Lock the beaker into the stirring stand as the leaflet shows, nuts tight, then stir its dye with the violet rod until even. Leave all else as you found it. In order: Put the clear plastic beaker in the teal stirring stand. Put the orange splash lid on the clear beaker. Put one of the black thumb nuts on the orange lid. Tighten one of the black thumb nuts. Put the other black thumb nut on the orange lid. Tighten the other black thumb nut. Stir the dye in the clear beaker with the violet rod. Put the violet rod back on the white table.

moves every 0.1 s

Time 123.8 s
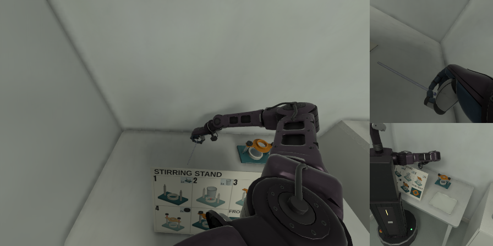C545 R514641355494599485408501540000t515531591i516544591m505538554r492535548l482535544e579559320 E470546

R455516492499500501500
R473509495500500501500
R490503497
hold
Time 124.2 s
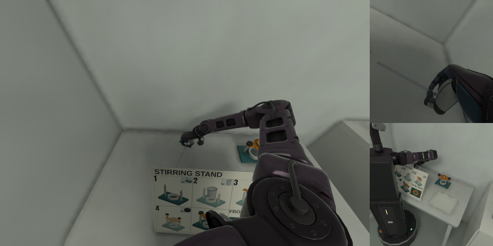C545 R502646353493598484408500540000t515531591i516544591m505538554r492535548l482535544e571561326 E470546

hold
hold
R499512500
R499525500499501500500
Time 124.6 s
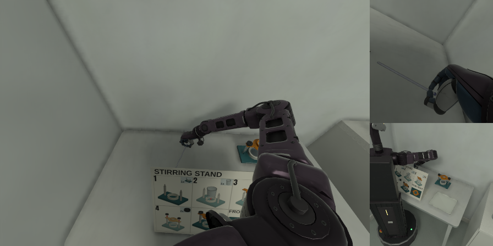C545 R502647353493598484408500540000t515531591i516544591m505538554r492535548l482535544e570562326 E470546

R499529500
R499524500
R499517499500500501500
R500512499
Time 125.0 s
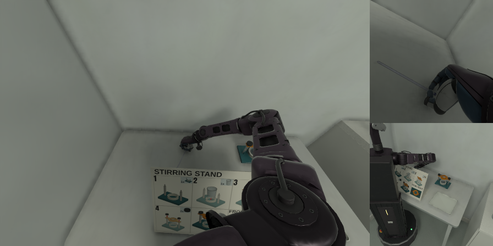C545 R501658353492598483409500541000t515531591i516544591m505538554r492535548l482535544e567571325 E470546

R500509499500500500500
R499508499
R499505499
hold
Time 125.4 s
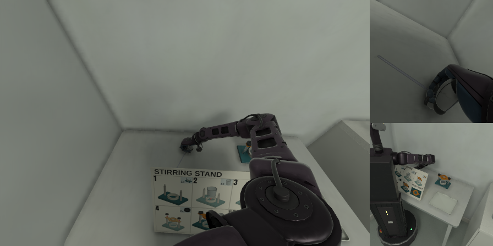C545 R501661353492598482409500541000t515531591i516544591m505538554r492535548l482535544e566574324 E470546

hold
hold
Rt500502499i501497498
R500498499t499500500i500499500
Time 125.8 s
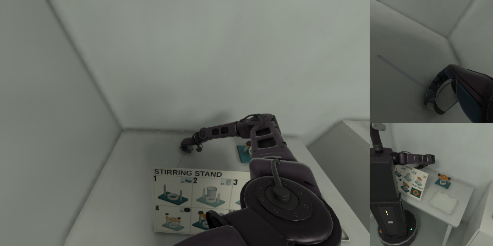C545 R501661353492598482409500541000t515531591i516544592m505538554r492535548l482535544e566574324 E470546

R500497499t500498500i500502500
R499495499t500495500i499505500
R499486499t500490500i498513500m500500502r500500502l500500501e503486503
R500475499t499481502i497522500m500498503e505477505
